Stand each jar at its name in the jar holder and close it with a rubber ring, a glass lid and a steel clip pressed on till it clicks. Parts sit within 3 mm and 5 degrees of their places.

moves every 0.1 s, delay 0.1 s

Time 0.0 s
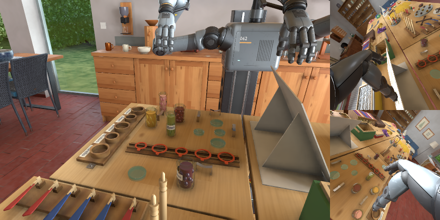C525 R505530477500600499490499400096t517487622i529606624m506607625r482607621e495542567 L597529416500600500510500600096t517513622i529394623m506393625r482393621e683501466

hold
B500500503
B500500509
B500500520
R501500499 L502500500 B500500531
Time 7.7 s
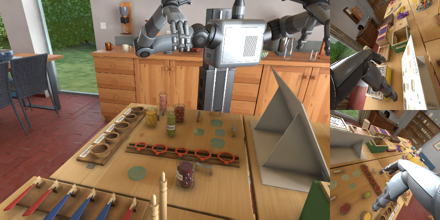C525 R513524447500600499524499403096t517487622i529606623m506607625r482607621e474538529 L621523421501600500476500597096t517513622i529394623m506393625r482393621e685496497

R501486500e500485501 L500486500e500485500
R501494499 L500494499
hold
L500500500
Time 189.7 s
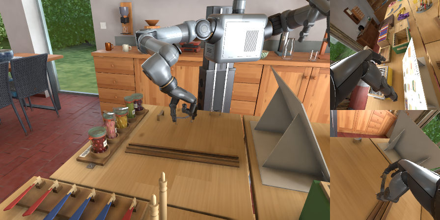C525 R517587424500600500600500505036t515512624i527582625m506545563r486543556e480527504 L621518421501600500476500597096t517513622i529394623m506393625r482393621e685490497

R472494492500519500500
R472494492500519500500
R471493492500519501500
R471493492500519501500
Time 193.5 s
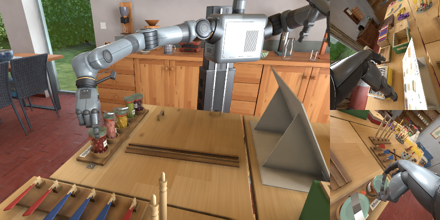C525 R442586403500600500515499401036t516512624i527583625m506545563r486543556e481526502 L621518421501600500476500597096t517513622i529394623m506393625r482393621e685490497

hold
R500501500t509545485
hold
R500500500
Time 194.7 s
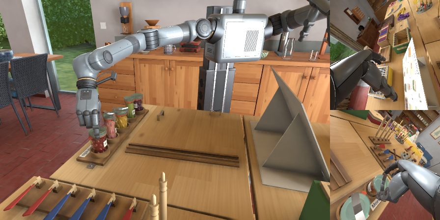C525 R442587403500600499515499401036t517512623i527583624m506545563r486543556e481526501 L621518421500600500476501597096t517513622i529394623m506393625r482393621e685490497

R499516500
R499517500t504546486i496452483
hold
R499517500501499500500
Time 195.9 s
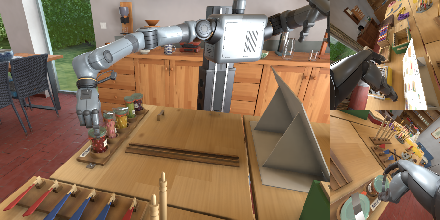C525 R442586403500600500516500401035t512513623i527583624m506545563r486543556e480525502 L620518421501600500476500597096t517513622i529394623m506393625r482393621e685490497

R501498500
hold
hold
hold
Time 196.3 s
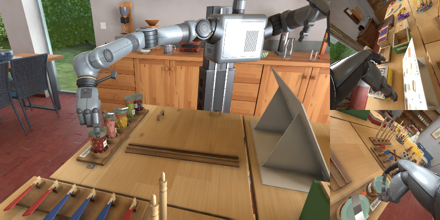C525 R442586403500600499516499401035t511513623i527583624m506545563r486543556e480525502 L621518421501600500476500597096t517513622i529394623m506393625r482393621e685490497

hold
hold
R500493500
R500487500
R500484500
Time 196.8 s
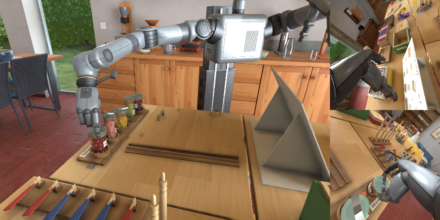C525 R442585403500600499516499401035t511513623i527583624m506545563r486543556e480524502 L621518421501600500476500597096t517513622i529394623m506393625r482393621e685490497

R500486501
R500492501
R500497500
hold
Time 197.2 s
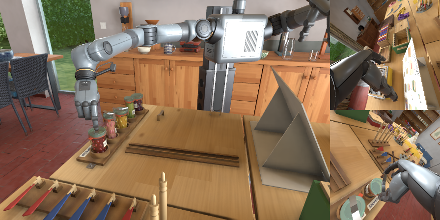C525 R442579403500600499516499401035t511513623i527583624m506545563r486543556e480522503 L621518421501600500476500597096t517513622i529394623m506393625r482393621e685490497

hold
hold
hold
R501504501
R501510501500501499500
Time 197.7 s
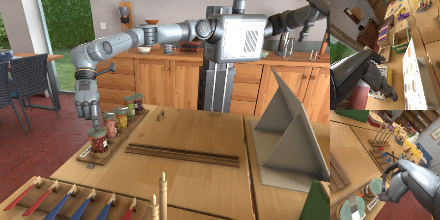C525 R442579403500600499516499401035t511513623i527583624m506545563r486543556e480522503 L621518421501600500476500597096t517513622i529394623m506393625r482393621e685490497

R501514501t511545486i496452482
R501514501500500500500
R501512501
R500508500
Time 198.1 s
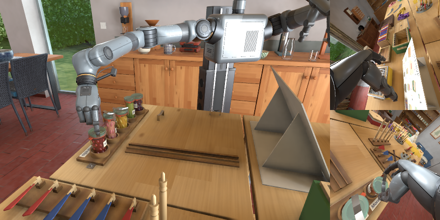C525 R443584403501600499515499401035t512513623i527583624m506545563r486543556e480524503 L621518421501600500476500597096t517513622i529394623m506393625r482393621e685490497

R500504500
hold
hold
hold
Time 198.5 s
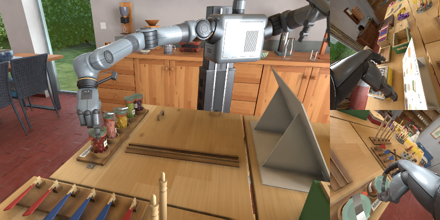C525 R443587403500600499516499401035t512513623i527583624m506545563r486543556e480525503 L621518421501600500476500597096t517513622i529394623m506393625r482393621e685490497

hold
R499500500
hold
R500503500
R500507500
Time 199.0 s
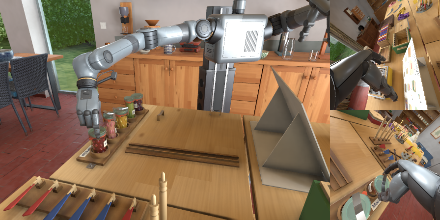C525 R442587403500600499516499401035t512513623i527583624m506545563r486543556e480525503 L621518421501600500476500597096t517513622i529394623m506393625r482393621e685490497

R500510500
R500513500
R500516500
R499518500
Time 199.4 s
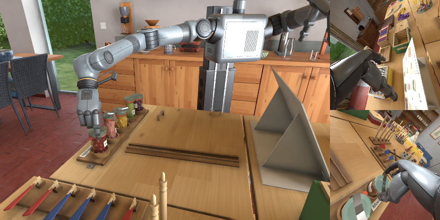C525 R442587403500600498515498401035t512513623i527583624m506545563r486543556e481526502 L621518422500600500476501597096t517513622i529394623m506393625r482393621e685490497

R499519500t509545486i496452483
R499520500
hold
hold
hold
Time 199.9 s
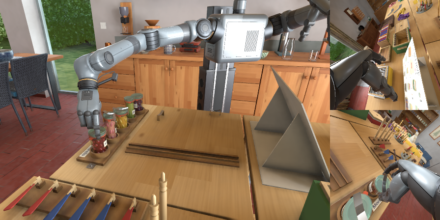C525 R443587403500600498515498401035t511513623i527583624m506545563r486543556e481527501 L622518422500600499476501597096t517513622i529394623m506393625r482393621e685490497

R500513500
R500506500
R500500500
R500496500
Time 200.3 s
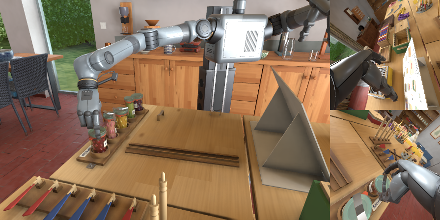C525 R443587403500600499515499401035t510513623i527583624m506545563r486543556e481526502 L621518421500600500476500597096t517513622i529394623m506393625r482393621e685490497

R501495500
hold
hold
hold
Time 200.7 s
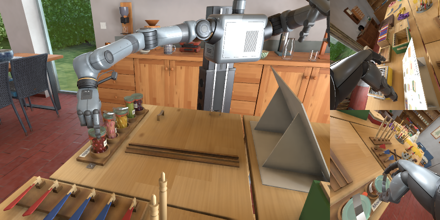C525 R443586403500600500516499401035t510513623i527583624m506545563r486543556e480525503 L621518421501600500475500597096t517513622i529394623m506393625r482393621e685490497

hold
hold
hold
hold
R500497500
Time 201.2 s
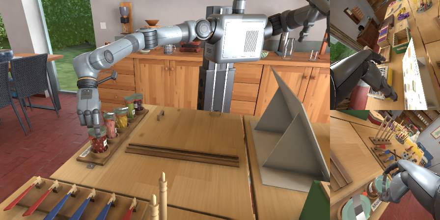C525 R443586403500600499516499401035t510513623i527583624m506545563r486543556e480525503 L621518421501600500476500597096t517513622i529394623m506393625r482393621e685490497

R500495500
hold
hold
hold
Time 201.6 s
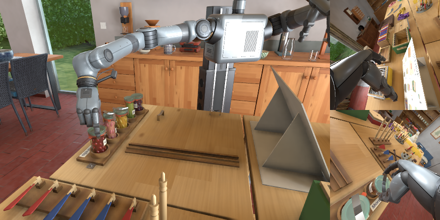C525 R443585403500600499516499401035t510513623i527583624m506545563r486543556e480525503 L621518421501600500476500597096t517513622i529394623m506393625r482393621e685490497

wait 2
R501501502t505524497i498474496
R501504502t500501500i500499500
R501503502t500499500i500501500
Ri500502500
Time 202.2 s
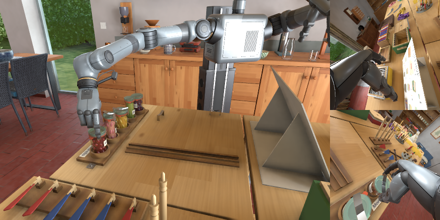C525 R443587403500600499515499401037t510511623i527584625m506545563r486543556e480525503 L621518421501600500476500597096t517513622i529394623m506393625r482393621e685490497

Rt500499500i500502500
R501499500t500499500i500502500
R500495500t504490500i501507500m500499504r500499504
R500489500t506489500i501510500m500498507r500499505
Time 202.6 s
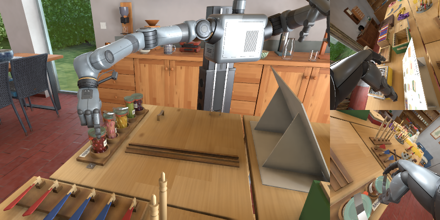C525 R443586403500600499516499401041t509509623i527587625m506545564r486543556e480525504 L621518421501600500476500597096t517513622i529394623m506393625r482393621e685490497

R500480500t505492500i500506500m500498507r500499505
R500472500t503498500i500501500m500500506r500499505e498482503
R500469500i500497500m500501505r500499505
R500471499r500499504
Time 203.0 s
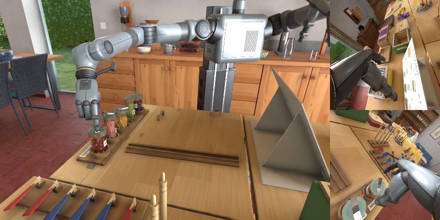C525 R443577403500600499516499401052t515500623i528594625m506543572r487541563e479521504 L621518421501600500476500597096t517513622i529394623m506393625r482393621e685490497

R501485497t501500501
R500498497t501500501
R500504498
hold
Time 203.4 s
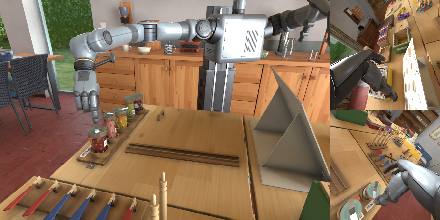C525 R443572402500600499516499401052t516500624i528592625m506544575r487540566e479518504 L621518421501600500476500597096t517513622i529394623m506393625r482393621e685490497

hold
hold
hold
hold
B500500494
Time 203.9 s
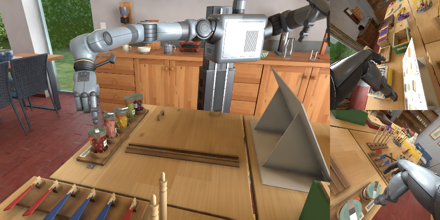C525 R443572402500600499516499401051t517500624i528592625m506544575r487540566e480518503 L621518421501600500476500597096t517513622i529394623m506393625r482393621e685490497

B500500482
B499500468
R498500502 L497499501 B499500456
R496501502500500500500 B499500446
